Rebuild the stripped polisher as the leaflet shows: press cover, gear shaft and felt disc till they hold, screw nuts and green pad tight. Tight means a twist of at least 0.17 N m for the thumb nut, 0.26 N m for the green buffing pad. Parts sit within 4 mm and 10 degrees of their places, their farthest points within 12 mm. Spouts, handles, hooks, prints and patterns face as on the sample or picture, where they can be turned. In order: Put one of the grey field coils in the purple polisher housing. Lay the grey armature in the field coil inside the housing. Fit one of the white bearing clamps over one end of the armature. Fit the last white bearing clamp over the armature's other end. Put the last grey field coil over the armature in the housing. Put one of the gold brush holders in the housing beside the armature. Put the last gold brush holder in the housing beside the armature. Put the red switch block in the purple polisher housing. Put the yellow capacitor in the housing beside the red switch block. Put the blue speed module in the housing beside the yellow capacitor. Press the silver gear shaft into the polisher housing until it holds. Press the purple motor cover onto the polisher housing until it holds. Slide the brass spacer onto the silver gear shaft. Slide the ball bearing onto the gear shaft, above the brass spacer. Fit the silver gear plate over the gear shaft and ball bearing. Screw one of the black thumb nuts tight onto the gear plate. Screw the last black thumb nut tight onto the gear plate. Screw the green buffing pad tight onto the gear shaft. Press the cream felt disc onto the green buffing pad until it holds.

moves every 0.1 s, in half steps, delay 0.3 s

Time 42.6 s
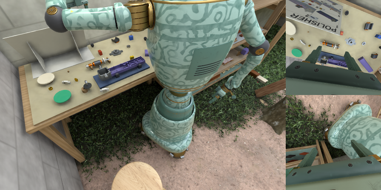C551 R636737428455589495444467424110e660616430 L408590467502600500583499555074e413563399

L434476517500524503500e503476542
L447480513500520503500e503478535
L464486511500514503500
L478492506500508503500
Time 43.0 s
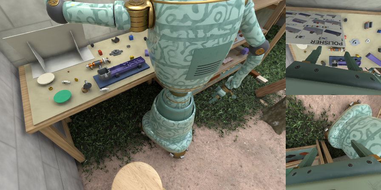C551 R636737428455589495444467424110e660616430 L393584471502600500593498536074e413558409

hold
hold
L500500500
hold
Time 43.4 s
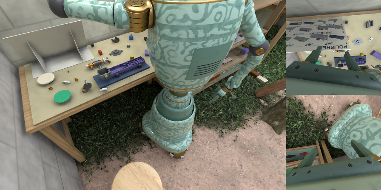C551 R636737428455589495444467424110e660616430 L384581474502600500597498525074e414555415

hold
L506502495500494500500
L514506491500488500500
L528514483500476500500e495496464
L542524474500462500500
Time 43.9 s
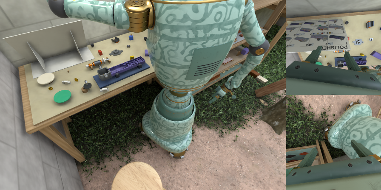C551 R636737428455589495444467424110e660616430 L384581474501600500597499525074e414555415

L555530467500452500500
L564536463498446499500
L565538461498442499500
L568536461500440500500
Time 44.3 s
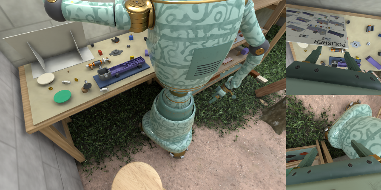C551 R636737428455589495444467424110e660616430 L390584470501600500591499542074e414556407

L569536459501440498500
L568538461500442497500
L568538461498442499500
L566536463498442499500
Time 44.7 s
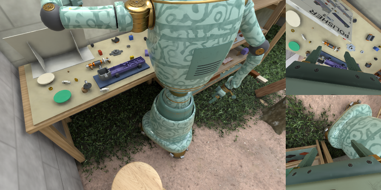C551 R636737428455589495444467424110e660616430 L406593461500600501560500580074e414559393

L566536463500442497500
L563536467498442499500
L553536487498442499500
L542538512500442500500
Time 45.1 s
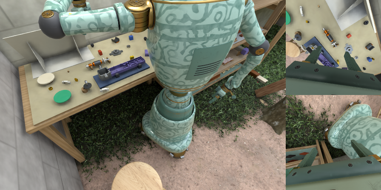C551 R636737428455589495444467424110e660616430 L419601454500600501526499597074e416561383

L526538538500442500500
L518536559498442499500
L512536570498442499500
L510538576500444500500
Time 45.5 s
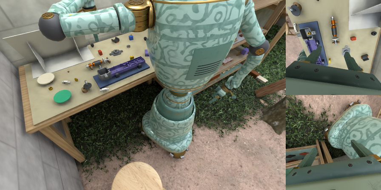C551 R636737428455589495444467424110e660616430 L430609451500600501482500598074e417562380

L509538577502452501500
L510540583502462501500e497508586
L510542588502476501500e502506590
L510544593502486501500
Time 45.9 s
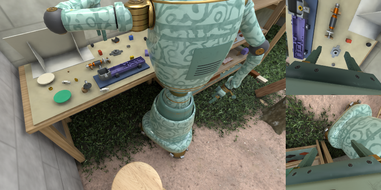C551 R636737428455589495444467424110e660616430 L434618466501600500441501581074e414563396

L511546594
L510546596
L510546598
L510546598
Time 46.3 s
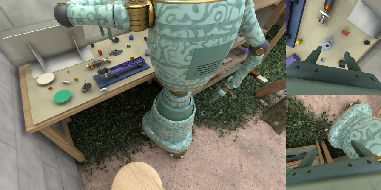C551 R636737428455589495444467424110e660616430 L436629487501600499425501566074e414565416

L512546597
L510544593
L510540583
L508534569
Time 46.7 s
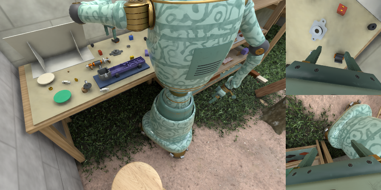C551 R636737428455589495444467424110e660616430 L439638506501600499425502566074e421571437

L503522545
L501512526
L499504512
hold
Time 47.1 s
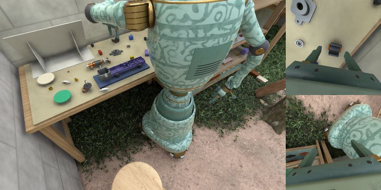C551 R636737428455589495444467424110e660616430 L441648525502600499425502566074e433578454

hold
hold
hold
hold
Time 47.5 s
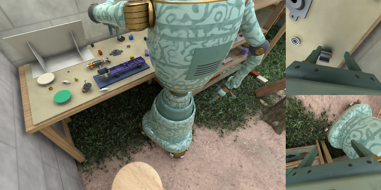C551 R636737428455589495444467424110e660616430 L441649528501600500425501566074e436579457

L503492500
L509486502
L524486508500504500500
L539490515500506500500
L548500519502506501500
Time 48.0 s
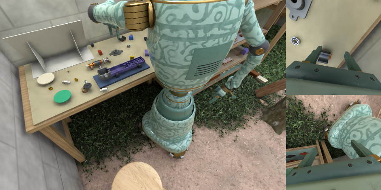C551 R636737428455589495444467424110e660616430 L441649528501600500425501567074e436579457

L551510519502506501500
L537512514500504500500
L521510509
hold
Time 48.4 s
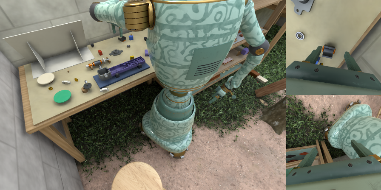C551 R636737428455589495444467424110e660616430 L449647531501600501428500569074e438578460

L503500500
hold
hold
L498508499500502500500
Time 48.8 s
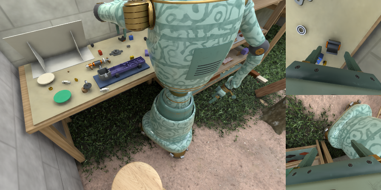C551 R636737428455589495444467424110e660616430 L455649533501600501429500570074e442580462

L498518499
L501528498e506508505
L501536498
L500536497500502500500
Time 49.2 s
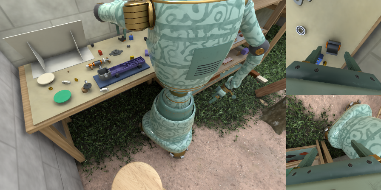C551 R637737428455589495444467424110e660616430 L454651533501600500429500571074e442580462

L498530499
L498522499
L501514498
L500510500
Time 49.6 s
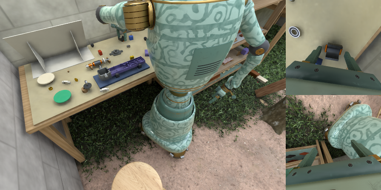C551 R636737428455589495444467424110e660616430 L455658532501600500430501571074e444583463

L500512500
hold
hold
L500508497
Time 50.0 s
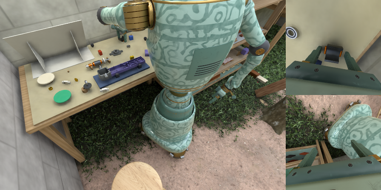C551 R637737428455589495445467424110e660616430 L454660532501600501430500571074e445585463

L500506497
L500500497
L498498496
L498496496500498500500
hold
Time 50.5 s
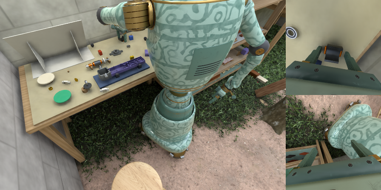C551 R636737428455589495444467424110e660616430 L454660532501600501430500572074e445585463

L500498500
L500500500500500500475
hold
L500498500
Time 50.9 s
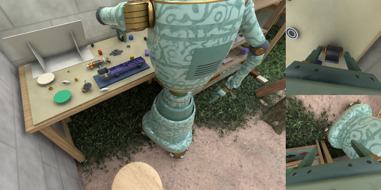C551 R636737428455589495444467424110e660616430 L454660532501600501429500571074e444585463

hold
hold
L500490500500500500493
L501478498500500500504
L501462496
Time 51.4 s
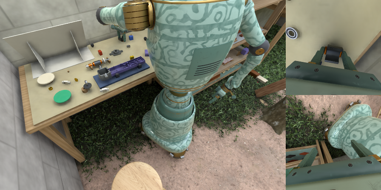C551 R636737428455589495444467424110e660616430 L454660532501600500429500571055e444585463

L500450490500498500500
L502448474500492500500
L502452454500486500500
L503460430498482499500
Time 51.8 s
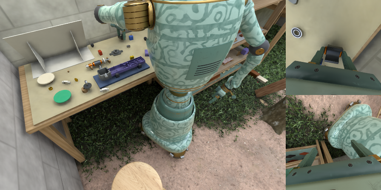C551 R636737428455589495444467424110e660616430 L454655532501600501429500571055e442582462

L504470412498478499500
L506476404497474500500e447470434
L506478399497472500500
L505478398498472499500
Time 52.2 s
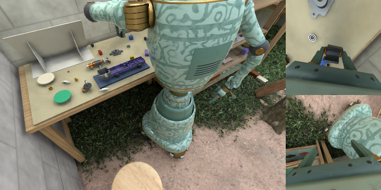C551 R636737428455589495444467424110e660616430 L455645522500600501423499564055e432576454

L506478396497472498500
L506478396497472498500
L506478396498472499500
L506476399498472499500
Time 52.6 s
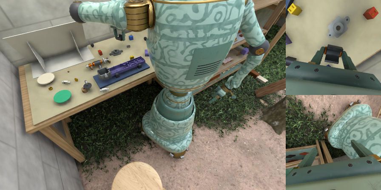C551 R636737428455589495444467424110e660616430 L456639498500600501411499545055e421571438

L505478401497474500500
L505482411497476500500
L505484428498480499500
L504488452498486499500
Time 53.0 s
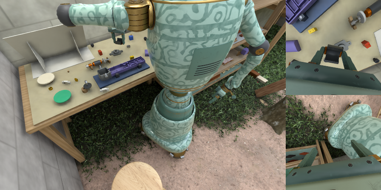C551 R636737428455589495444467424110e660616430 L457635476500600501403500525055e415567420

L502494471498492499500
L501498486
L501498496
hold
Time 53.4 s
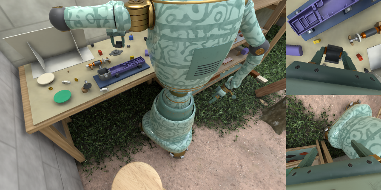C551 R636737428455589495444467424110e660616430 L458632462501600501401501513055e413565407

hold
R500498500
R500496500 L500500500
R500490500e499492494 Le500490503
R500484500e498486493 Le503484502
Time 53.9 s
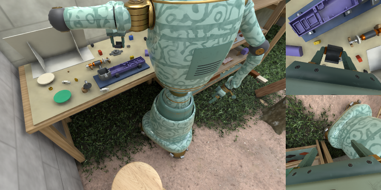C551 R636737428455589495444467424110e660616430 L458632461501600500401501512055e413565405

R501480498e499482494 Le503484502
R500478500e502478494 L500500497e503484502
R500474500e502474494 Le503480502
R500468500e502470494 Le505478504
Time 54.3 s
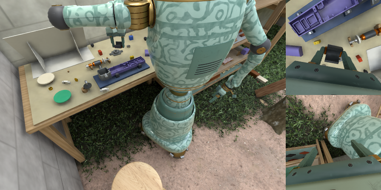C551 R636734428455589495444467424110e661614429 L458632461501600500401501512055e414563405

R500466500e502466494 Le506476505
R500464500e502464494 L501500498e506476505
R500460500e504462495 Le506474505
R500458500e505458494 Le506472505
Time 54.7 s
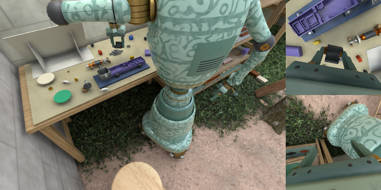C551 R636728428455589495444467424110e661608428 L458632461501600500401501512055e414559406

R501458498e505458494 Le508474506
R501456498e506458495 L500498497e508474506
R500456500e506456495 Le508474506
R500458500e506458495 L498498499500500503500e508476506
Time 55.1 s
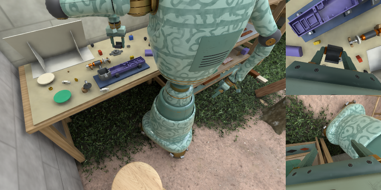C551 R636719428455589495444467424110e662599426 L458632461501600500401501512055e416553407

R500458500e505460496 Le508478506
R500460500e504460495 L500496500500500500500e508476506
R500462497e501462496 Le508476506
R500464497e498466496 Le508476506
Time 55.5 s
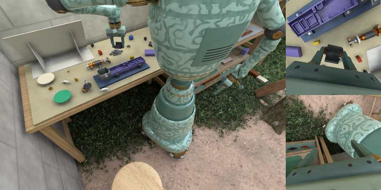C551 R636709428455589495444467424110e664590425 L458632461500600500401500512055e417548409

R500468500e495468496 Le508476506
R500472500e498472496 Le506480505
R500476500e500476497 Le505484504
R500480500e501480498 L501496498e503488502
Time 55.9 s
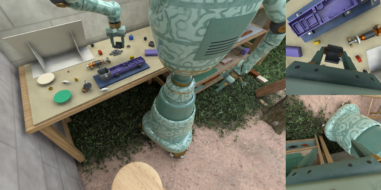C551 R637701428455589495444467424110e664581424 L458632461500600500401500512055e419543410

R500484500e501484498 Le503490500
R501488498e502488497
Re501494498 L499496502
hold
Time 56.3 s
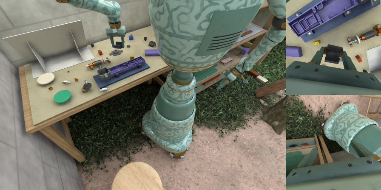C551 R636696428455589495444467424110e664576424 L458632461500600500401500512055e421539412

hold
hold
L501498488500494500500
L503502477500488500500
L503508457500476500500
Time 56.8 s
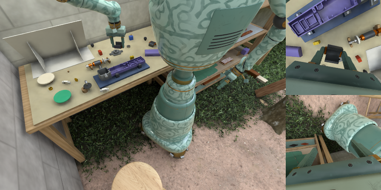C551 R636695428455589495444467424110e664575423 L458632461500600500401500512055e421539412

L503514434500464500500
L504520415500452500500
L506522404500446500500
L506522406500448500500
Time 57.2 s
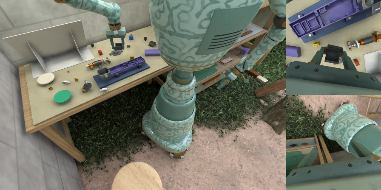C551 R636695428455589495444467424110e664574423 L458633456500600500400500501055e420539408

L506520416500454500500
L505518438500466500500
L502516461500478500500
L500512480500488500500
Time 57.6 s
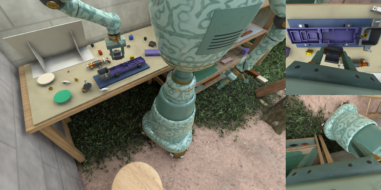C551 R636695428455589495444467424110e664574423 L459638437500600500407500464055e419539394

L500506493
L501502498
hold
hold
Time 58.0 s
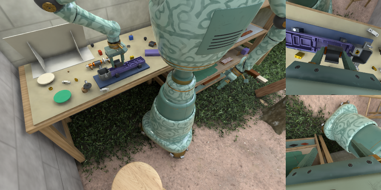C551 R636695428455589495444467424110e664574423 L459642427500600500415501447055e420540389

hold
L500500503
L501502506502500501500
L499502504
L499504502
L500510500
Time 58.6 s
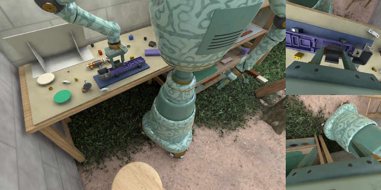C551 R636695428455589495444467424110e664574423 L460643427501600500415501447055e420540389

L501514498
L501512498
L500508500
hold
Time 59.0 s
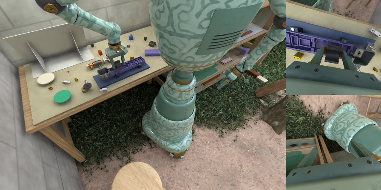C551 R636695428455589495444467424110e664574423 L459644428500600501415501447055e420541390

hold
hold
L500502500
L500510500
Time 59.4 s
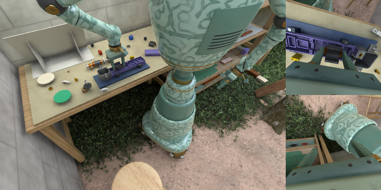C551 R636695428455589495444467424110e664574423 L460647428500600501415501447055e420543391

L500516500
L500520500
L501520498e503510515
L500516500
L502510501
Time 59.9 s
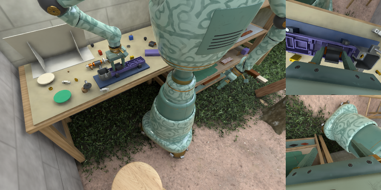C551 R636695428455589495444467424110e664574423 L459649428500600501415501447055e421544392

L500506500
hold
hold
L500502500500500500510
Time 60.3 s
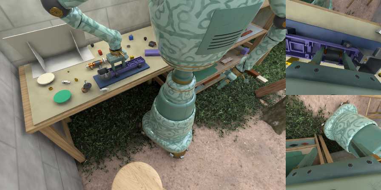C551 R636695428455589495444467424110e664574423 L460653428500600501415501447055e421546394

L500502500500500500508
hold
hold
L498496499
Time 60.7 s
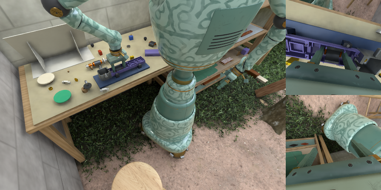C551 R636695428455589495444467424110e664574423 L460653428500600501415501447065e421546394

L498486499
L500468500
L502448501
L498438503500496500500
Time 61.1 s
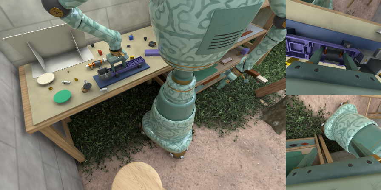C551 R636695428455589495444467424110e664574423 L460653427500600501415501447063e421546394

L491436506500488500500
L481446508500478500500
L469462514498466499500
L460480520498456499486
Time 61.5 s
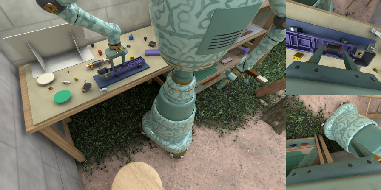C551 R636695428455589495444467424110e664574423 L460645428500600501416501446063e420540390

L456496524500448500500
L453506525500446500500
L451512525500444500500
L449512527500442500500
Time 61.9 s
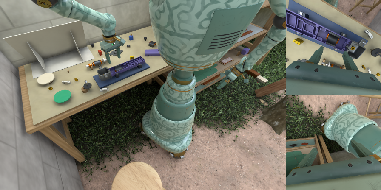C551 R637695428455589495444467424110e664574423 L453634431500600501432501427057e419534385

L448512526499442502500
L448512526499442502500
L449512527502442501500e498500519
L449512527502442501500
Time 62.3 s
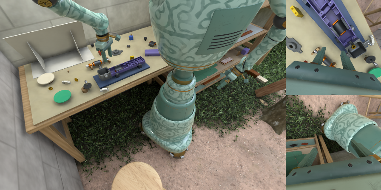C551 R636695428455589495444467424110e664574423 L444636436500600501464501407049e419534386

L448512526500442500500
L452512524500446500500
L459510521502454501500
L469508517500464503500
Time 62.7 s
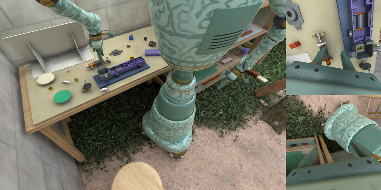C551 R636695428455589495444467424110e664574423 L431639442500600500514500401049e418535390

L480504510499476502500
L489502504500488500500
hold
hold
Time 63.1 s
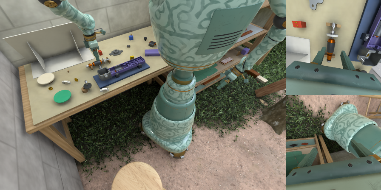C551 R636695428455589495444467424110e664574423 L422642447500600500548500412049e419537394

hold
L499508502
L499518502
L497532500
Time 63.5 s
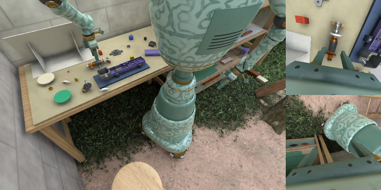C551 R636695428455589495444467424110e664574423 L420642448500600500553500415049e419538395

L496540502500498500500
L499538502
L499530502502498501500
L500520500
